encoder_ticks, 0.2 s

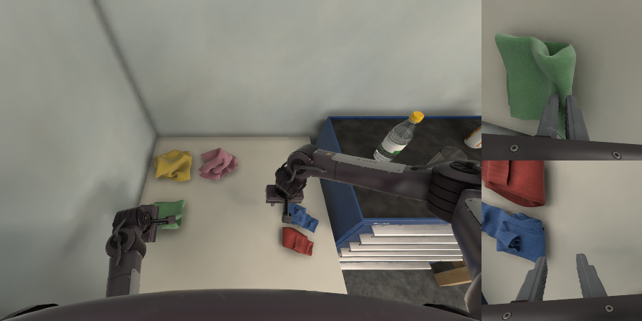R joints 60 33 -96 84 -58 -29 135, 465 -135 912, 14 0 -99, 0 100 0, 35. L joints -16 -8 17 96 -6 -63 77, 404 292 862, 29 0 -96, -96 0 -29, 8. Torso joints 943. Base. Head 0 54. Camera 128 0 1644, 58 0 -82, 0 -100 0
2728,2421,959,3009,1387,1721,3587,35,1867,1960,2245,3145,1978,1334,2920,8,943,0,0,2048,2048,2667

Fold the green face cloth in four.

2729,2421,959,3008,1387,1722,3586,35,1829,1937,2263,3153,1963,1388,2906,6,943,0,0,2048,2048,2667
